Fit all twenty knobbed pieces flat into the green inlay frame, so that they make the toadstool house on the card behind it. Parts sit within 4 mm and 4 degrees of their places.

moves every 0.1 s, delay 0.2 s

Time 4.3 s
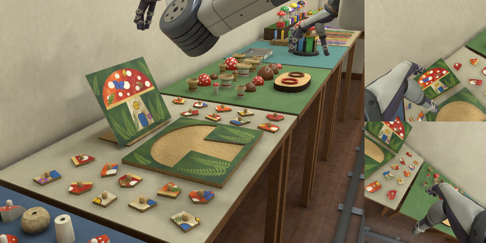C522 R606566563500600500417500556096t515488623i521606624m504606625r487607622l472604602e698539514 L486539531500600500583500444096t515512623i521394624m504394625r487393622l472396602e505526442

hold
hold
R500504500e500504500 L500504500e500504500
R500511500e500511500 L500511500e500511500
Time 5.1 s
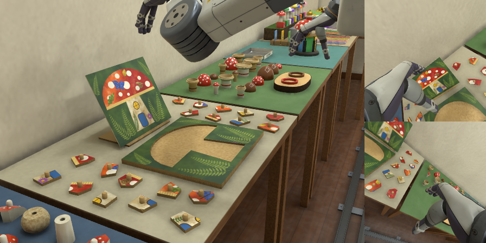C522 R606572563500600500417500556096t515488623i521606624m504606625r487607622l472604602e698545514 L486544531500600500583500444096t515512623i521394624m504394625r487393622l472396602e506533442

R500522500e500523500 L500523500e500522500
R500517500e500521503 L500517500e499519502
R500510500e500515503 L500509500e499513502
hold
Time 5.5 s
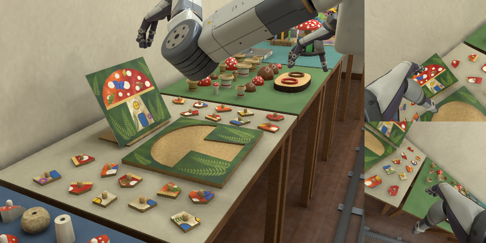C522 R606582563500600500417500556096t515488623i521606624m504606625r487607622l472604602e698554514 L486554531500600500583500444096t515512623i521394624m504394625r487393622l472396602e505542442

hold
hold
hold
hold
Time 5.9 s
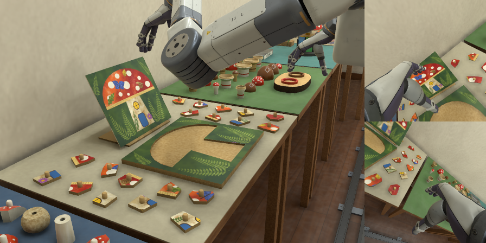C522 R606583563500600500417500556096t515488623i521606624m504606625r487607622l472604602e698556514 L486556531500600500583500444096t515512623i521394624m504394625r487393622l472396602e505543442

hold
Li501500500r500505501
R500500500 Lm501500500r500528499l501515506
Li502500500m502500500r501560478l505546502
Lr502559452l507563478
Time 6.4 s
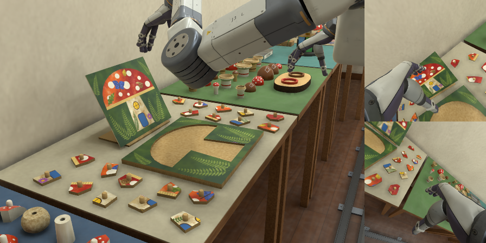C522 R606583563500600500417500556096t515488623i521606624m504606625r487607622l472604602e698556514 L486556531500600500583500444096t515512623i522395624m504394625r487402623l472399604e505543442

Lr504535447l506547454
Lr502508466l504519457
Ll500500479
Ll500499493
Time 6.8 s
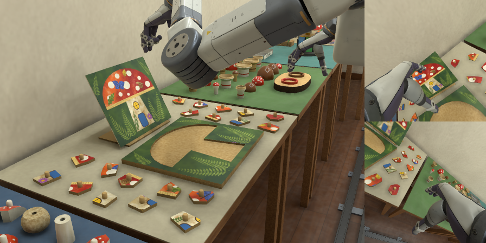C522 R606583563500600500417500556096t515488623i521606624m504606625r487607622l472604602e698556514 L486556531500600500583500444096t515512623i523394624m506394625r490460569l479462567e505543442

Lr500500499l500500498
Ri501500500r500495501
Rm501500500r500472499l501485506 Ll501500499
Ri502500500m502500500r501440477l505454502
Rr502441452l507437478
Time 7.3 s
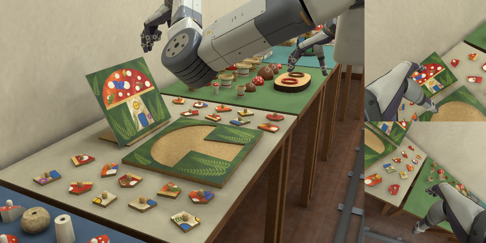C522 R606583563500600500417500556096t515488623i522605624m504606625r487598623l472601604e698556514 L486556531500600500583500444096t515512623i523394624m506394625r490460566l478461560e505543442

Rr505466447l506452454
Rr503492468l504481457
Rr500499492l500500479
Rr500500498l501500496
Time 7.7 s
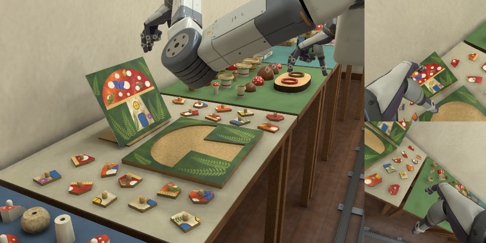C522 R606583563500600500417500556096t515488623i523606624m506606625r490540569l478537567e698556514 L486556531500600500583500444096t515512623i523394624m506394625r490460566l479461560e505543442

Rr499500497l501500497
L499502499500501500500
Rl500500498 L497505496499504501500
Rl500500499 L494509491499508502500e492500484
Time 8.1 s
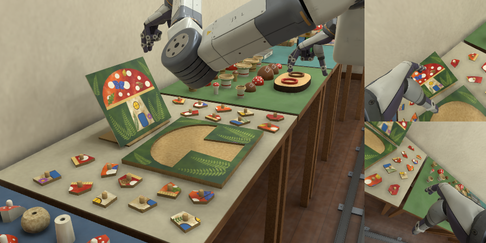C522 R606583563500600500417500556096t515488623i523606624m506606625r490540567l479538561e698556514 L486556531500600500583500444096t515512623i523394624m506394625r490460566l479461560e505543442

L492514485498511502500e488500475
L490518480497514503500e486500467
L490522475497516503500e486500462
L491525471497519502500e486499455
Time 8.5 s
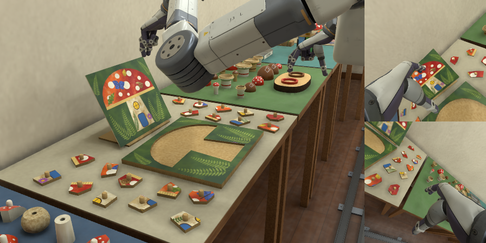C522 R606583563500600500417500556096t515488623i523606624m506606625r490540566l479539559e698556514 L483561526496600497574501433096t515512623i523394624m506394625r490460566l479461560e501544433

L493528465496521501500e487497449
L495530459496522501500e489495444
L499530455497521500500e492492441
L503531451498521499500e495489439
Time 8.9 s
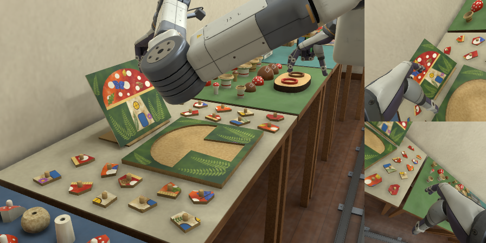C522 R606583563500600500417500556096t515488623i523606624m506606625r490540566l479539559e698556514 L480572512492599494552499415096t515512623i523394624m506394625r490460566l479461560e496542413

L507530448498520498500e499487438
L510526447499518497500e502484441
L513522448500516496500e506482444
L514519449501513496500e508480447
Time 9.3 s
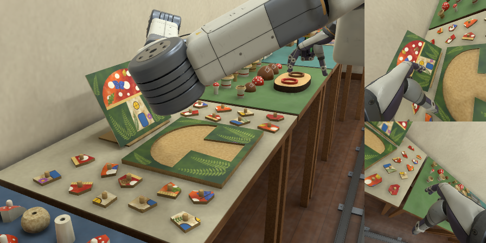C522 R606583563500600500417500556096t515488623i523606624m506606625r490540566l479539559e698556514 L482584492492599493526496404096t515512623i523394624m506394625r490460566l479461560e495537389

L515515454502510496500e510480454
L514512459502508496500e511481459
L513508465503507496500e512483466
L511505472502505496500e510486473
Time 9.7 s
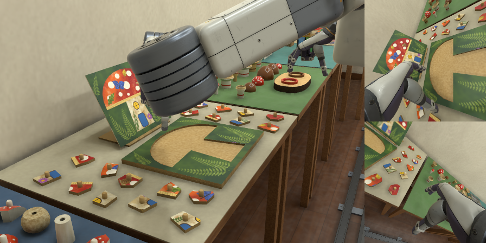C522 R606583563500600500417500556096t515488623i523606624m506606625r490540566l479539559e698556514 L488590473496600497510497401096t515512623i523394624m506394625r490460566l479461560e499529369

L509503478502503497500e508488480
L505502486
L503501493
hold
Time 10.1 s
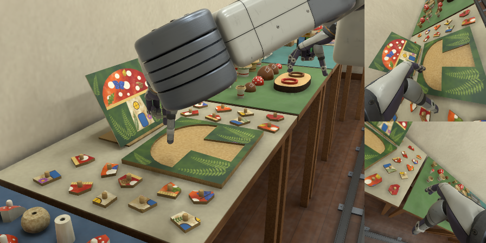C522 R606583563500600500417500556096t515488623i523606624m506606625r490540566l479539559e698556515 L492592463499600500505500400096t515512623i523394624m506394625r490460566l479461560e503524360

hold
hold
L499503495500505500500t500490501i500514501m500511500
L499507489500510500500t500488501i500515501m500512500
L499513480500517500500t500487501i501513500m500512500
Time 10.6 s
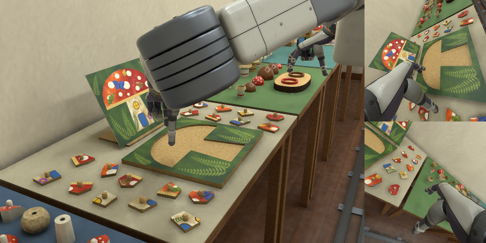C522 R606583563500600500417500556096t515488623i523606624m506606625r490540566l479539559e698556515 L492592463500600500505500400096t515512623i523395624m506394625r490460566l479461560e503524360

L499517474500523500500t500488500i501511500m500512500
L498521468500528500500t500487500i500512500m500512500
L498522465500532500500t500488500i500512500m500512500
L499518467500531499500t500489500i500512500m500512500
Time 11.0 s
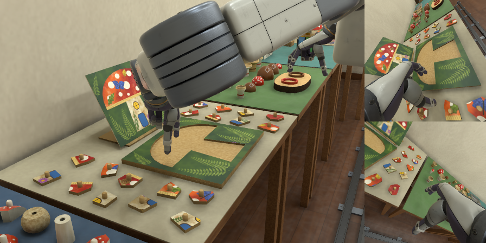C522 R606583563500600500417500556096t515488623i523606624m506606625r490540566l479539559e698556515 L492596456500600500484500401072t515497624i524412625m506409625r490460566l479461560e504523357

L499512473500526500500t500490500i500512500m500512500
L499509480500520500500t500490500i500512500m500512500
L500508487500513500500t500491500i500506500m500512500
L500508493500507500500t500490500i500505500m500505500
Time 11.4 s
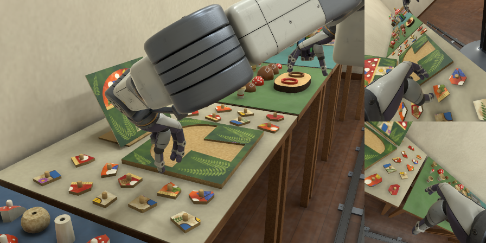C522 R606583563500600500417500556096t515488623i523606624m506606625r490540566l479539559e698556515 L491604442500600500443500418039t515482624i524430626m506426625r490460566l479461560e506524356

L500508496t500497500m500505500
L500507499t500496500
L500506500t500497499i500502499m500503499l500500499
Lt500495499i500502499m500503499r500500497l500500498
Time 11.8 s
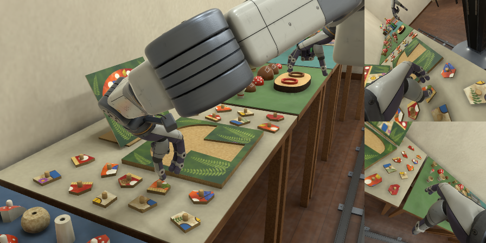C522 R606583563500600500417500556096t515488623i523606624m506606625r490540566l479539559e698556515 L491607439500600500436500423023t515473625i524436626m506435626r490460566l479461560e506526357

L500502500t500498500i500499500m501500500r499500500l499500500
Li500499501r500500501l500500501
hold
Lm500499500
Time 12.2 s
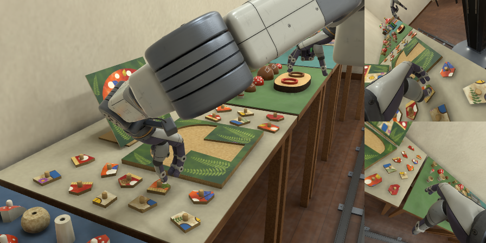C522 R606583563500600500417500556096t515488623i523606624m506606625r490540566l479539559e698556515 L491609439500600500436500423017t515469624i524438625m506438625r490460564l479461559e506526357

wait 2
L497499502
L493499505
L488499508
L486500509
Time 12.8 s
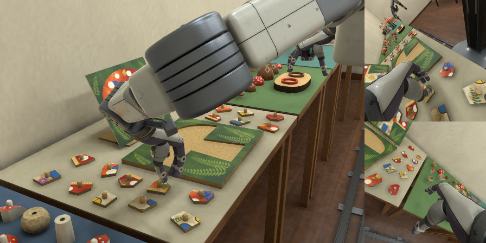C522 R606583563500600500417500556096t515488623i523606624m506606625r490540566l479539559e698556515 L491608439500600500436500423018t515470624i524437626m507436625r490460566l479461560e505527358

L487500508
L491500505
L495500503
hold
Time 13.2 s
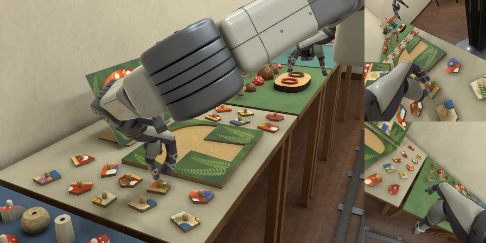C522 R606583563500600500417500556096t515488623i523606624m506606625r490540566l479539559e698556515 L486608442500600500436500423018t515470624i524437626m507436625r490460566l479461560e504528361

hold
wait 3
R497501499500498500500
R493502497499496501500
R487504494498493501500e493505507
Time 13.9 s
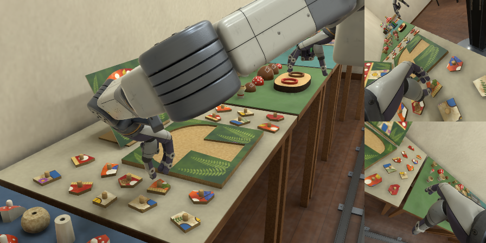C522 R606583563500600500417500556096t515488623i523606624m506606625r490540566l479539559e698556515 L485608443500600500436500423018t515470624i524437626m507436625r490460566l479461560e503529362

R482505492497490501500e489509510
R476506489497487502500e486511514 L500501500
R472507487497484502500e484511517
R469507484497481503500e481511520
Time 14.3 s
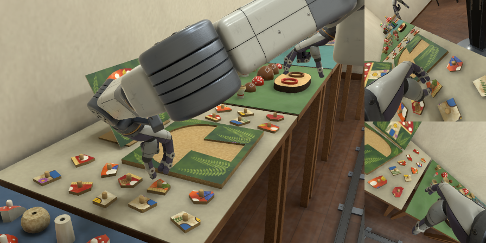C522 R600585560499600497411500546096t515488623i523606624m506606625r490540566l479539559e694559519 L485608443500600500436500423018t515470624i524437626m507436625r490460566l479461560e503529362

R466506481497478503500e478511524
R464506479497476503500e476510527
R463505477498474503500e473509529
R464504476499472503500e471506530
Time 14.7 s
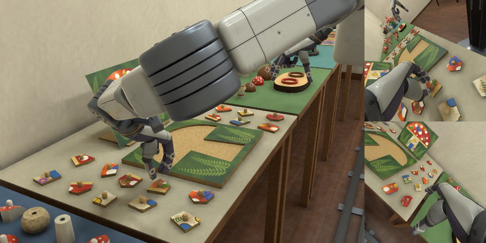C522 R587588553497600492402499520096t515488623i523606624m506606625r490540566l479539559e685563529 L485609443500600500436500423018t515470624i524437626m507436625r490460566l479461560e503529362

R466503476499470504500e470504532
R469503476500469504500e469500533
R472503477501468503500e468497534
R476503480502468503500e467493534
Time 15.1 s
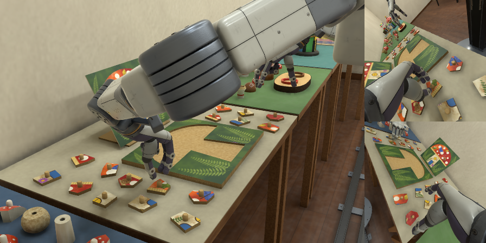C522 R573589543497599490402494480096t515488623i523606624m506606625r490540566l479539559e673565542 L485609443500600500436500423018t515470624i524437626m507436625r490460566l479461560e503529362

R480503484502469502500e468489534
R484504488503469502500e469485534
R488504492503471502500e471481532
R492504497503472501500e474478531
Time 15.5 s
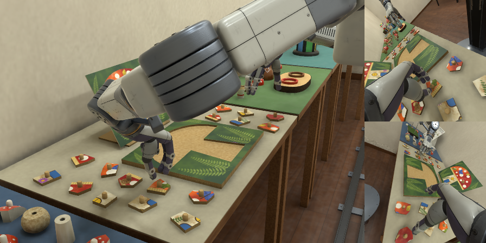C522 R564591536498600491421493439096t515488623i523606624m506606625r490540566l479539559e660561556 L485609443500600500436500423018t515470624i524437626m507436625r490460566l479461560e503529362

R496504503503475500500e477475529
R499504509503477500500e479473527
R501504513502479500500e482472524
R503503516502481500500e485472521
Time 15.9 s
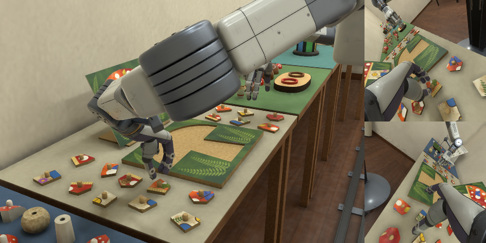C522 R561593535500600496450496414096t515488623i523606624m506606625r490540566l479539559e650551568 L485609443500600500436500423018t515470624i524437626m507436625r490460566l479461560e503529362

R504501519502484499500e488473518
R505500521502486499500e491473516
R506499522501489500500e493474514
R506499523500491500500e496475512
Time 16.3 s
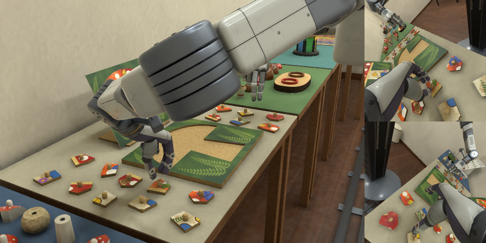C522 R562594542501600499473499404096t515488623i523606624m506606625r490540566l479539559e645540575 L485609443500600500436500423018t515470624i524437626m507436625r490460566l479461560e503529362

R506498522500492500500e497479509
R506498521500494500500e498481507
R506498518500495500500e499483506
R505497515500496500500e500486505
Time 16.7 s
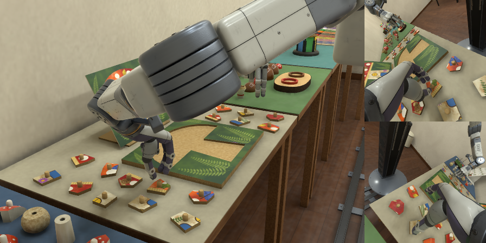C522 R565593551501600500486500401096t515488623i523606624m506606625r490540566l479539559e643531579 L485609443500600500436500423018t515470624i524437626m507436625r490460566l479461560e503529362

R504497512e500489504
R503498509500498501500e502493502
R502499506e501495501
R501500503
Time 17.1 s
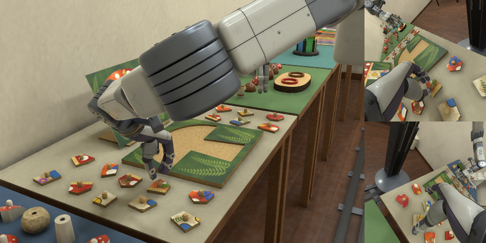C522 R567592557501600500490500400096t515488623i523606624m506606625r490540566l479539559e644526581 L485609443500600500436500423018t515470624i524437626m507436625r490460566l479461560e503529362

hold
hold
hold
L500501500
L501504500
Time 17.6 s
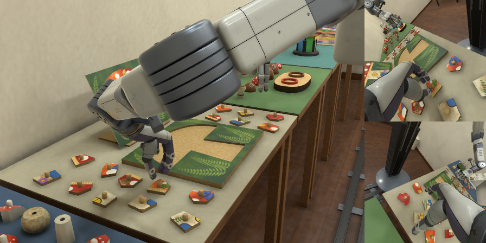C522 R567592559500600500491500400096t515488623i523606624m506606625r490540566l479539559e644525581 L485609443500600500436500423018t515470624i524437626m507436625r490460566l479461560e503529362

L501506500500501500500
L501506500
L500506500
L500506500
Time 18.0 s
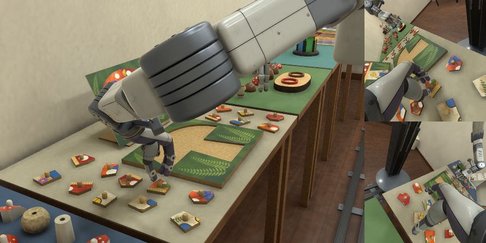C522 R567592558500600500491500400096t515488623i523606624m506606625r490540566l479539559e644525581 L485610443500600500436500423018t515470624i524437626m507436625r490460566l479461560e503529362

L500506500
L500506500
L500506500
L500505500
